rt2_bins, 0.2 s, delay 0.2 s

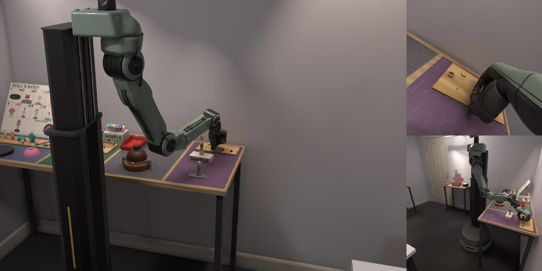R 357 609 815, 0 10 -100, 24 97 9, 0, tips 22 45 128, 25 64 131, 8 53 87, -14 49 78. Base. Camera 555 -1421 1637, -12 93 -35, 99 14 2

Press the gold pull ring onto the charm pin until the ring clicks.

0 128 127 138 128 128 128 255 128 129 128 128 127 127 128 128 126 128 128 127 128 128 128
